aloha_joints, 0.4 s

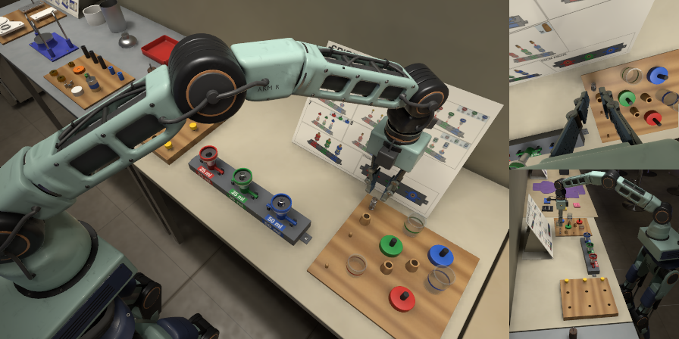R joints 35 63 -10 50 9 68 -36, 545 -429 949, -1 -1 -100, -14 -99 1, 26. Torso joints 421. Base. Camera 49 -462 1587, 49 38 -78, 55 -83 -6
[0.618, 1.093, -0.174, 0.881, 0.159, 1.179, -0.624, 0.19, 0.421, 0.000, 0.000, 0.000]

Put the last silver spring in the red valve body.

[0.617, 1.124, -0.170, 0.884, 0.160, 1.143, -0.622, 0.19, 0.421, 0.000, 0.000, 0.000]
